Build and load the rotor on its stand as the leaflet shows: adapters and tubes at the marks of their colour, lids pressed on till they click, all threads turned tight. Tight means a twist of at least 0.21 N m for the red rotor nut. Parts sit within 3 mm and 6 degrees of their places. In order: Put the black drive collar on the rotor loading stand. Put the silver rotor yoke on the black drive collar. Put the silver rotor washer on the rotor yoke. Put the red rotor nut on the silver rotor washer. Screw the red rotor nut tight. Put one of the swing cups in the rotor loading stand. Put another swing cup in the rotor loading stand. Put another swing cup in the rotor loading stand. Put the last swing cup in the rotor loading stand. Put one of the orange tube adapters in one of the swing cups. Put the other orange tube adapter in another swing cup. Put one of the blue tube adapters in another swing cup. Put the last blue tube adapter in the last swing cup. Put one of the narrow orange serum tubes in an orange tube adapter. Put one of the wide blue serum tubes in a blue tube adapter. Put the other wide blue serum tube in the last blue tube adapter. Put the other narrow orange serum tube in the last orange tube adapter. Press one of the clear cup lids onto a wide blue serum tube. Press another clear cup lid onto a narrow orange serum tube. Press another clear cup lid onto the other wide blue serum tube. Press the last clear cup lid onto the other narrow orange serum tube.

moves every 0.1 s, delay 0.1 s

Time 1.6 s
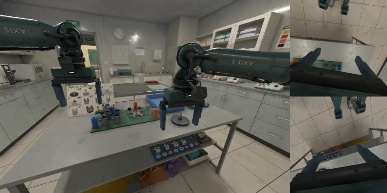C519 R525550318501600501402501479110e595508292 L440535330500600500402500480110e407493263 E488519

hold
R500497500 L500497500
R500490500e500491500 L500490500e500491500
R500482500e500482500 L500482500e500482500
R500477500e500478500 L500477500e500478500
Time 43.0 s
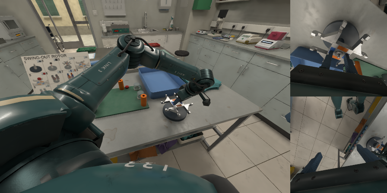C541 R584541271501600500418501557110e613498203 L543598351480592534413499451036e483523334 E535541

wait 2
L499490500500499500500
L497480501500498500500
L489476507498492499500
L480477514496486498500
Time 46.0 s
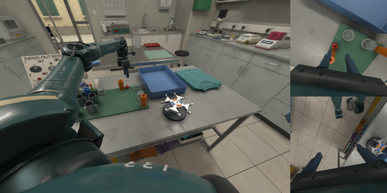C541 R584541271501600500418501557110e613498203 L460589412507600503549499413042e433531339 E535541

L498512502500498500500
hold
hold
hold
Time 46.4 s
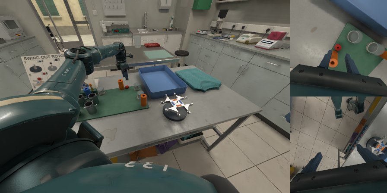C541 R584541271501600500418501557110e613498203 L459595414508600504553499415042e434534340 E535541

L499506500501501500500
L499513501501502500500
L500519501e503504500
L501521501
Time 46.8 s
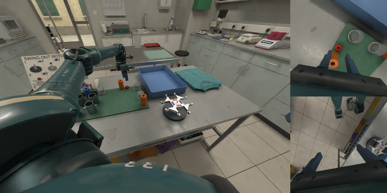C541 R584541271501600500418501557110e613498203 L458596414508600505553500415042e433535340 E535541

L500522500
L500523500
L500522500
L500521500
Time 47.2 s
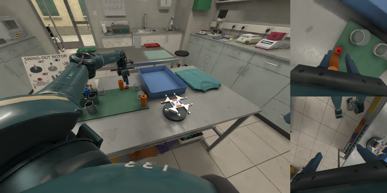C541 R584542271501600500418501557110e613499203 L458606414508600505552500415042e435539340 E535541

L500519500
L500516500
L500510500
L500505500
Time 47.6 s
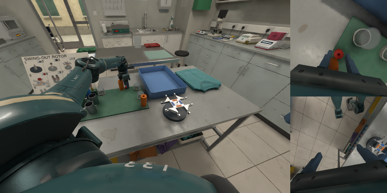C541 R584542271501600500418501557110e613499203 L458615414508600505552500415042e437544340 E535541

hold
hold
L500500500500500500460
L500500500500500500460
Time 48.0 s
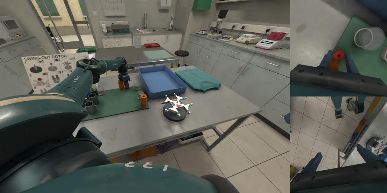C541 R584542271501600500418501557110e613499203 L458617414508600505552500415042e438544340 E535541

L500500500500500500460
L500500500500500500466
hold
hold
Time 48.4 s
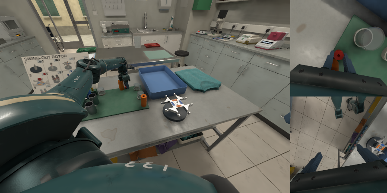C541 R584542271501600500418501557110e613499203 L458617414508600505552500415029e438544340 E535541

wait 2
L501491500
L501480499
L505467496
L509460493
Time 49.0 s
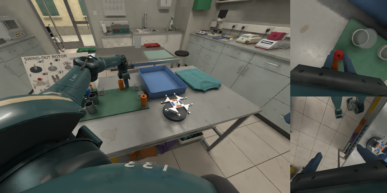C541 R584542271501600500418501557110e613499203 L459613414508600505552500415029e436542340 E535541

L517458487
L524461482
L530466477
L534471475
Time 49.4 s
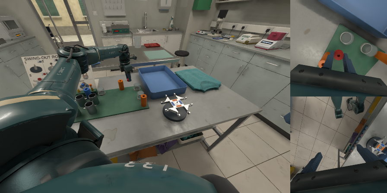C541 R584542271501600500418501557110e613499203 L467594408508600505552500415029e430533338 E535541

L536476473e499484497
L538479472
L539483470
L540486470
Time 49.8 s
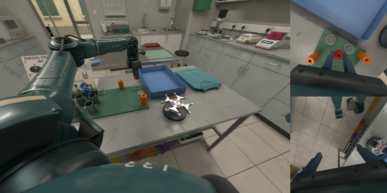C541 R584541271501600500418501557110e613498203 L483583396507600505552501415029e428525337 E535541

L540488470
L541490470
L541492470
L542494469e519489501
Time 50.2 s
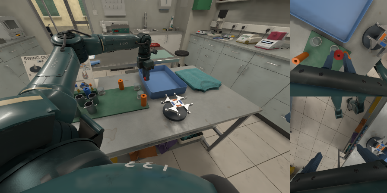C541 R584541271501600500418501557110e613498203 L500578383507600505552500415029e433522338 E535541

L541496469
L541497469
L541499469
L541501469
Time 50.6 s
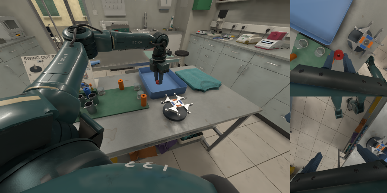C541 R584541271501600500418501557110e613498203 L518577370507600505552500415029e443518339 E535541

L541504469
L540507470e533496498
L538511472
L534515475
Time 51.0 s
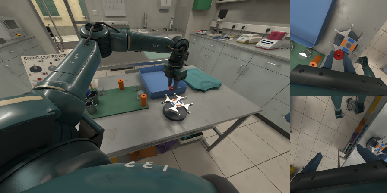C541 R584541271501600500418501557110e613498203 L533578358507600504552500415029e456516339 E535541

L522519483
L509520493
L501513499
hold
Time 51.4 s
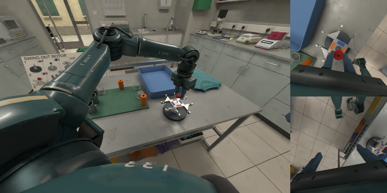C541 R584541271501600500418501557110e613498203 L543587351507600504552500415029e466519338 E535541

hold
hold
L501507501501500500500
L501514502
L501515502
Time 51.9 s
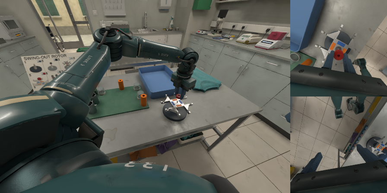C541 R584541271501600500418501557110e613498203 L543588351507600505552500415029e466520339 E535541

L500512501
L500511500
L500510500
L500506500
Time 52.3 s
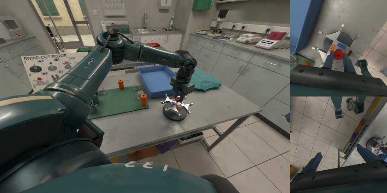C541 R584541271501600500418501557110e613498203 L544593351507600505552501415029e467522339 E535541

hold
hold
L500500500500500499512
hold
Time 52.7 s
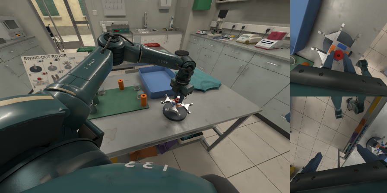C541 R584541271501600500418501557110e613498203 L543595351507600505552500415029e467523339 E535541

hold
hold
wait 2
L500499500499500503500
L500498500498500505500
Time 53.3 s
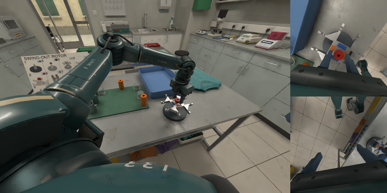C541 R584541271501600500418501557110e613498203 L543595351508600505552500415041e466523339 E535541

L500500500497500505500
L500503500497501505500
hold
L501501500499500501500
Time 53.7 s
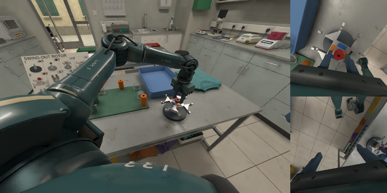C541 R584541271501600500418501557110e613498203 L543595351501600501552501414041e470524338 E535541

hold
L500500500500500500460
L500501500
hold
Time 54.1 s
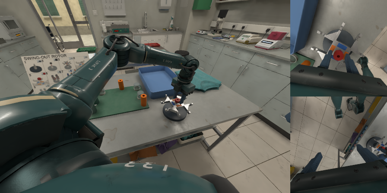C541 R584541271501600500418501557110e613498203 L544595351500600500551500414040e471524338 E535541

hold
hold
hold
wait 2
L500500500500510500500
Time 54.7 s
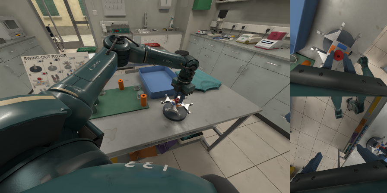C541 R584541271501600500418501557110e613498203 L544596351500600500551500414029e471524338 E535541

L500500500500522500500
L500500500500535501500
L500500500500544501500
L500500500500549501500e500501500
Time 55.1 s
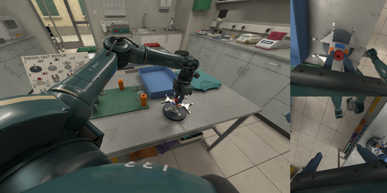C541 R584541271501600500418501557110e613498203 L544596351500600500515500401029e471525339 E535541

L500500500500549501500
L500500501500549501500
L500500501500549501500
L500501501500550501500
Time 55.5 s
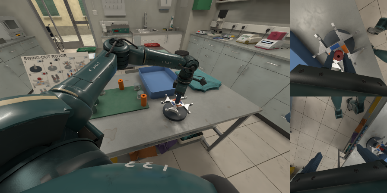C541 R584541271501600500418501557110e613498203 L544596351500600500445501416029e470527339 E535541

L500501501500550501500
L500501501500549501500
L500501501500550501500
L500501502500550501500e503501500
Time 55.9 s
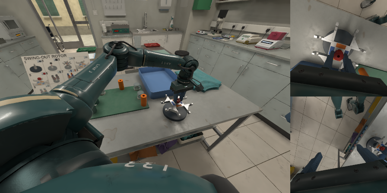C541 R584541271501600500418501557110e613498203 L544596351501600500403501475029e470529340 E535541

L500501502501550501500
L501501502501549501500
L501501502501550502500
L501501502501550501500
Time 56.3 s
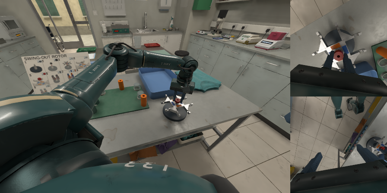C541 R584541271501600500418501557110e613499203 L544596351501600499412501547029e469530340 E535541

L501501502501548501500
L501501501501540501500
L501501501501528501500
L501501501501515501500
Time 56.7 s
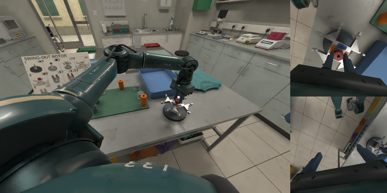C541 R584541271501600500418501557110e613498203 L543596351500600499457501590029e469532340 E535541

hold
hold
L502501501501500500513
hold
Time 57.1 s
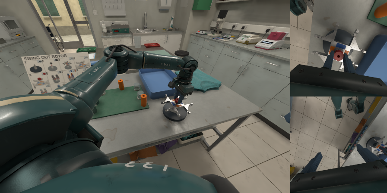C541 R584541271501600500418501557110e613498203 L543596351500600499465501594029e469532340 E535541

hold
L500500500
L499499500500498501500
L500500500500489500500
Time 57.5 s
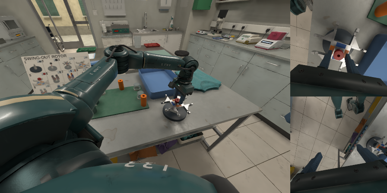C541 R584541271501600500418501557110e613498203 L544596351500600500465500594042e470532340 E535541

L500500500501477500500e501494499
L500500500501464500500
L500499500500453500500
L500500500500448499500
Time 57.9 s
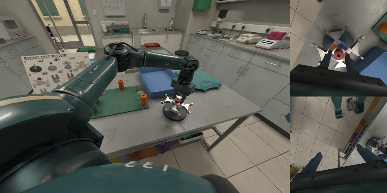C541 R584541271501600500418501557110e613498203 L544596351500600501431499572042e470530340 E535541

L500500500500447499500
L500500500500448500500
L500500500500447500500
L500500500500447499500e500493499
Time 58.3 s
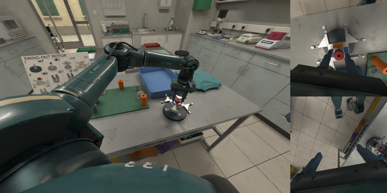C541 R584541271501600500418501557110e613498203 L544596351500600500401500512042e470530339 E535541

L500500500501448499500
L500500500501447500500
L500500500500448500500
L500500500500448499500
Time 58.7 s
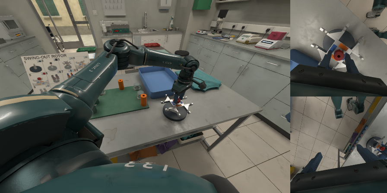C541 R584541271501600500418501557110e613498203 L544596351499600501428500431042e471527339 E535541

L500500500500447499500
L500500500500446499500
L500500500500447500500
L500500500500447500500e502492498
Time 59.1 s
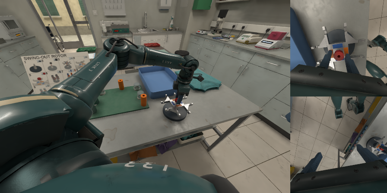C541 R584541271501600500418501557110e613498203 L544596351500600500499500400042e471526339 E535541

L500500500501448500500
L500499499501447500500
L500500499500448499500
L500500500500448499500
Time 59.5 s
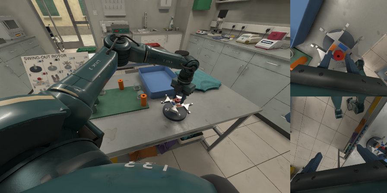C541 R584541271501600500418501557110e613498203 L544596351500600501569501428042e472524338 E535541

L500500501500447500500
L500500501500447500500
L500500500500447500500e503491497
L500500499500447500500
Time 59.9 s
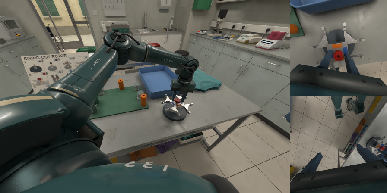C541 R584541271501600500418501557110e613498203 L543596351500600500600500498042e472522338 E535541

L500500500501447500500
L500500500501447499500
L500500500500450499500
L500500500500458500500
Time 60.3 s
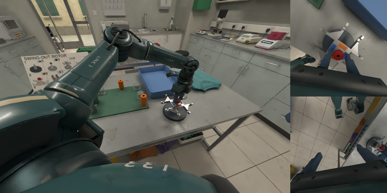C541 R584541271501600500418501557110e613498203 L544596351500600501573500569042e473519336 E535541

L500500500500469500500
L500500500500484500500
L500500500500495500500
hold
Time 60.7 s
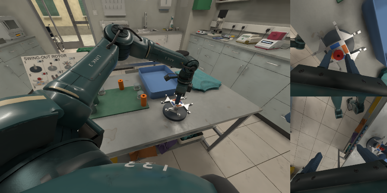C541 R584541271501600500418501557110e613498203 L544596351500600500542500591042e474517336 E535541

L500500500500500500460
L500500500500500500460
L500500500500500500460
hold
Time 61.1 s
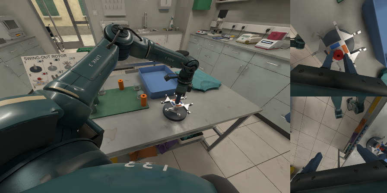C541 R584541271501600500418501557110e613498203 L544596351500600500541500591029e474517336 E535541

hold
hold
L500500501500502500500
L500500501500511500500
L500500501500523500500
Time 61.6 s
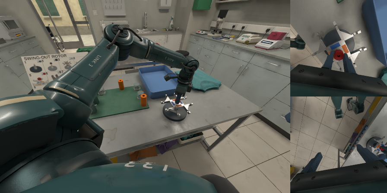C541 R584541271501600500418501557110e613498203 L544596351500600500544500590029e474517336 E535541

L500500501500537500500
L500500501500547500500
L500500501500553501500e499504501
L500500501500553501500
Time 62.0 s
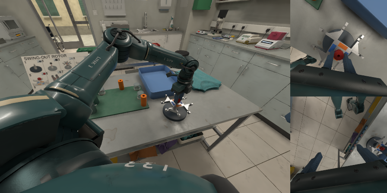C541 R584541271501600500418501557110e613498203 L543596351500600500580500559029e473519337 E535541

L501500501500554501500
L501500501500554501500
L501500501500553501500
L501500501500553501500
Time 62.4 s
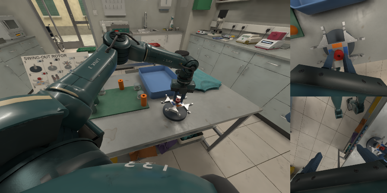C541 R584541271501600500418501557110e613498203 L544596351501600500597499475029e472522338 E535541

L501500501500554501500
L501500501500554501500
L501500501501554501500e502501500
L501500501501554501500
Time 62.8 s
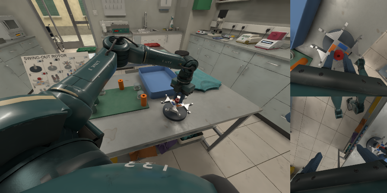C541 R584541271501600500418501557110e613498203 L543596351501600500559499419029e471525339 E535541

L501500501501554501500
L501500501501554501500
L501500501501554501500
L501500500501554501500
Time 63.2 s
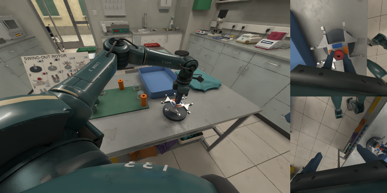C541 R584541271501600500418501557110e613498203 L543596351500600500475500403029e470526339 E535541

L501500500501553501500
L501500500500554500500
L501500500500554500500
L501500500500554501500e502502500
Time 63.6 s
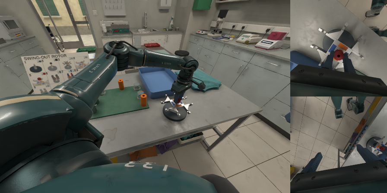C541 R584541271501600500418501557110e613498203 L543596351500600500419500441029e470529339 E535541

L501500500500553501500
L501500500500553501500
L501500500500554501500
L500500500500552501500
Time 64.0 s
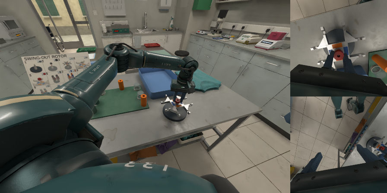C541 R584542271501600500418501557110e613499203 L544597351500600500404500526029e470530340 E535541

L500500500500553501500
L500500500500552501500e502501500
L500500500500542501500
L500500500500530501500
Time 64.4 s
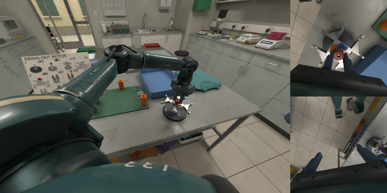C541 R584542271501600500418501557110e613499203 L544597351500600500448500586029e469532340 E535541

L500500500500516501500
hold
L500500500501501501500
hold
